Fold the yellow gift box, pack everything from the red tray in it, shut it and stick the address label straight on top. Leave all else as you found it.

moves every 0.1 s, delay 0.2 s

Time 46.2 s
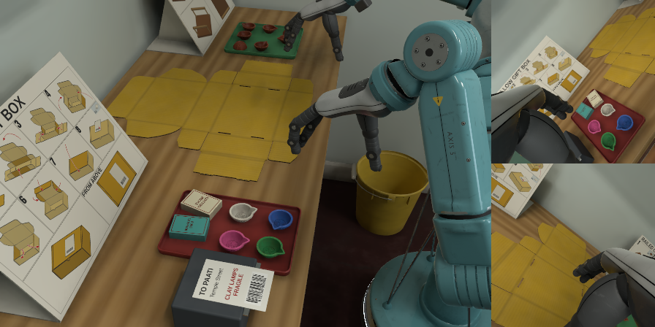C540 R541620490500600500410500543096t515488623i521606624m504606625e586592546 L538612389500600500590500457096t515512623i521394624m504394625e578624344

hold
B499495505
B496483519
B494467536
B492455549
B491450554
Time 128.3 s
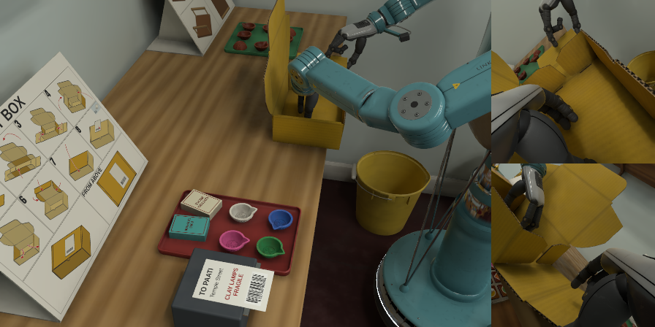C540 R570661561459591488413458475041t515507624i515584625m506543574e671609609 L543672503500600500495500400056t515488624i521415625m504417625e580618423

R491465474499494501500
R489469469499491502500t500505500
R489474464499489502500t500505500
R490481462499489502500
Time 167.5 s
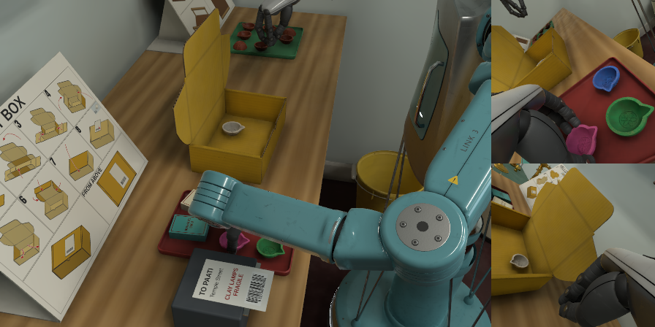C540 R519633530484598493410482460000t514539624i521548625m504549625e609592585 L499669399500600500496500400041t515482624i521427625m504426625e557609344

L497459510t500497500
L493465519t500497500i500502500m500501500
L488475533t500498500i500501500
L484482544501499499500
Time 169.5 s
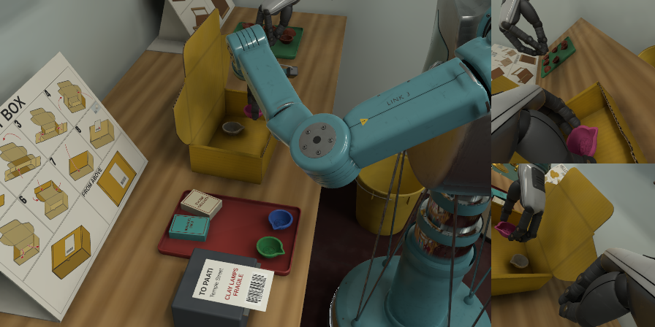C540 R519633530484598493410482460000t514539624i521548625m504549625e609592585 L511653483500600500498500400043t515484625i521426626m504426626e536615396

L500534500
L500522499
L500510500
L500504500500499500500
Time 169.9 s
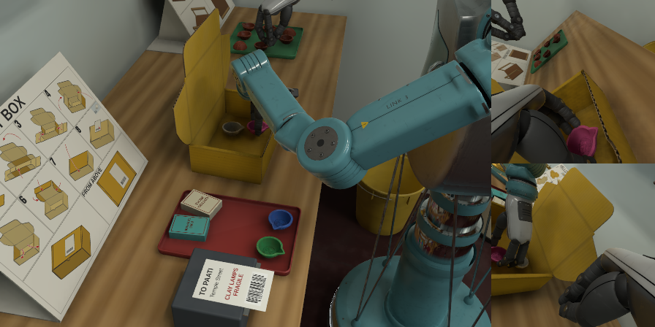C540 R519633530484598493410482460000t514539624i521548625m504549625e609592585 L512667486500600500498500400043t515484625i521426626m504426626e540620398

hold
hold
hold
L500501500t500499500i500501500
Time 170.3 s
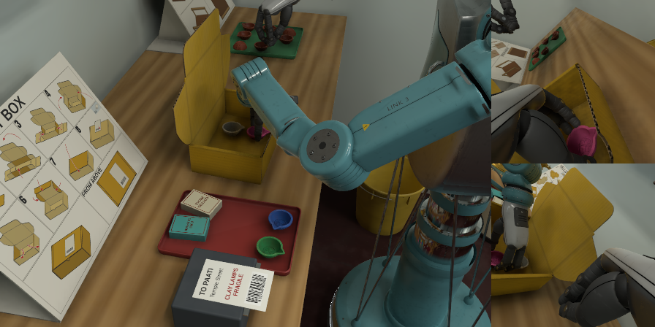C540 R519633530484598493410482460000t514539624i521548625m504549625e609592585 L512669486500600500499500400043t515484625i521426626m504426626e540621398

L500502500t500501500i500501500m500501500
L500502500i500499500m500499500
Lt500502500i500498500m500498500
Lt500502500i500497500m500497500
L500497500t500503500i500496500m500496500
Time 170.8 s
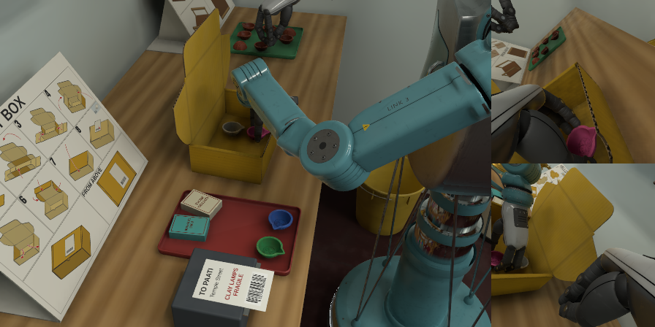C540 R519633530484598493410482460000t514539624i521548625m504549625e609592585 L512670486500600500499500400045t515485625i521425626m504425626e540621398

L500477500t500507500i500491500m500491500e492490496
L499456499t500508500i500489500m500490500
L498451494500499500500t500505500i500492500
L495458486500497500500
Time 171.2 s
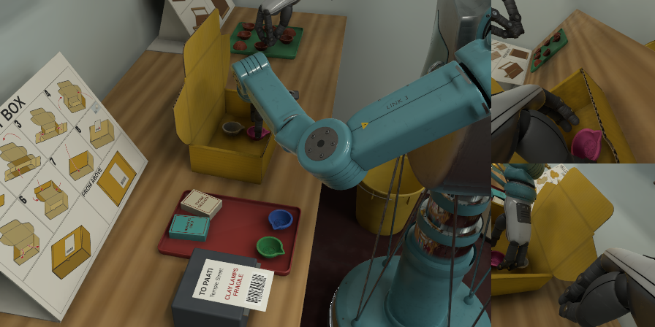C540 R519633530484598493410482460000t514539624i521548625m504549625e609592585 L512661486500600500498500400059t515491625i521417626m504417626e538617397

L489472473500494500500
L484485461500491499500
L481495452500489499500
L479499449500488500500
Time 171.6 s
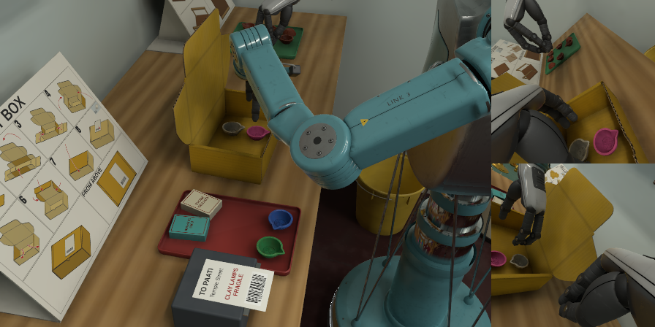C540 R519633530484598493410482460000t514539624i521548625m504549625e609592585 L508648475500600500507500400065t515493625i521413626m504414626e536613387

L479500448500487500500
L479500448500488500500
L479500447499488499500
L480500448499487500500
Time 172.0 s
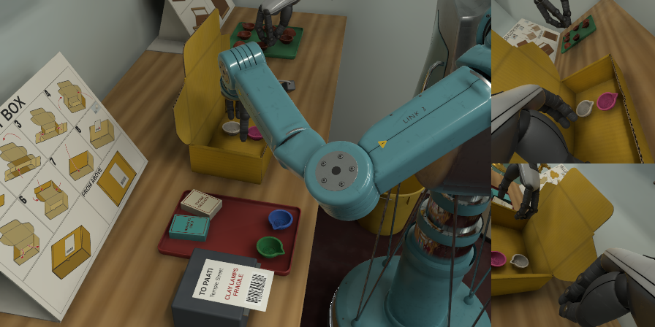C540 R519633530484598493410482460000t514539624i521548625m504549625e609592585 L499648454500600501524501403065t515493625i521413626m504414626e540612370

L484501450500486500500
L491501453500485500500
L505503458500482500500
L521506465499478500500e528492462
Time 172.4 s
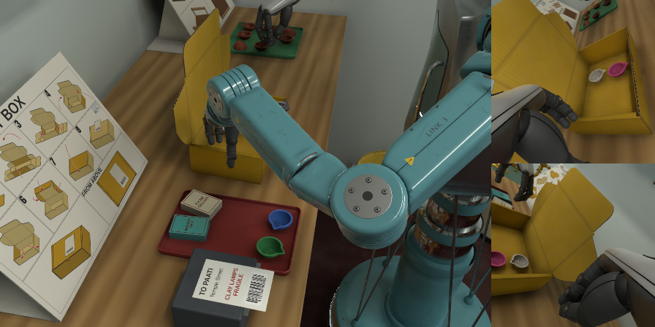C540 R519633530484598493410482460000t514539624i521548625m504549625e609592585 L493648433500600500543500410065t515493625i521413626m504414626e546610355

L536509471499475499500
L546509475500473499500
L550509478500472500500
L549511480500472500500
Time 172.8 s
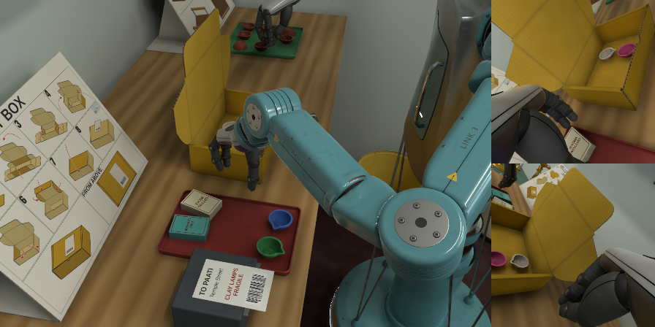C540 R519633530484598493410482460000t514539624i521548625m504549625e609592585 L506651420500600500572500430065t515493625i521413626m504414626e560606340

L536519485500475500500
L522525490500481500500
L510519496500489499500
hold
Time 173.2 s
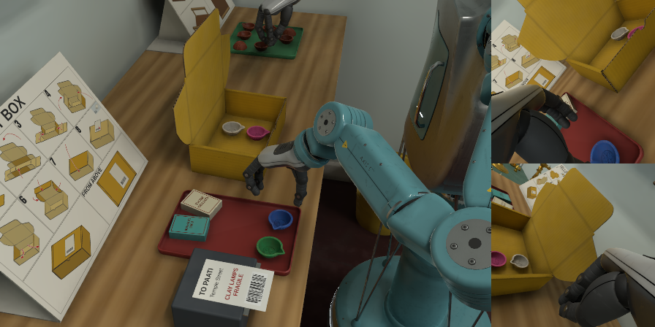C540 R520633530484598493410482460000t514539624i521548625m504549625e609592585 L521658413499600500591501459065t515493625i521413626m504414626e571607334

hold
hold
L500507500t500497500i500504500m500506500
L500515501t500491500i500509500m500511500
